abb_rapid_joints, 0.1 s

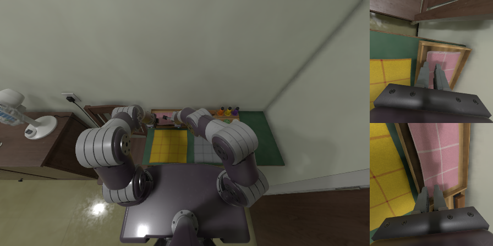R joints -33 41 68 35 -42 20 162, 518 46 46, 42 -1 -91, 91 -1 42, 16. L joints 6 24 85 42 32 5 -127, 517 226 45, 42 0 -91, 91 1 42, 16. Torso joints 787. Base. Head 0 58. Camera 12 2 849, 53 0 -85, 0 -100 0
T_ROB_R: MoveAbsJ [-33.0,40.8,68.0,34.7,-42.4,20.3,161.8], vmax, fine, tool0;
T_ROB_R: g_MoveTo 16.3;
T_ROB_L: MoveAbsJ [5.8,24.3,85.0,42.1,32.5,4.6,-127.2], vmax, fine, tool0;
T_ROB_L: g_MoveTo 16.3;
Set_torso [787.3];
Set_base [0.0,0.0,0.0];
Set_head [0.1,57.9];

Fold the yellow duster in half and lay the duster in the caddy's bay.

T_ROB_R: MoveAbsJ [-33.7,36.5,70.9,36.4,-42.8,20.5,162.9], vmax, fine, tool0;
T_ROB_L: MoveAbsJ [5.8,19.5,87.3,44.6,32.4,4.7,-127.2], vmax, fine, tool0;
Set_base [0.1,-0.2,0.0];
